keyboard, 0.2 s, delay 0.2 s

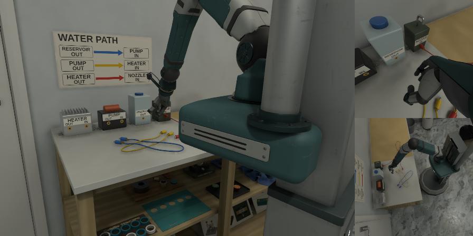R -113 264 1041, -57 81 -11, 40 39 83, 20, tips 17 23 106, 17 71 108, 6 43 74. Base. Camera 338, 0 25 97, 100 -2 0

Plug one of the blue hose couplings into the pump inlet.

> a27 r4 s47 i5 q11 l1
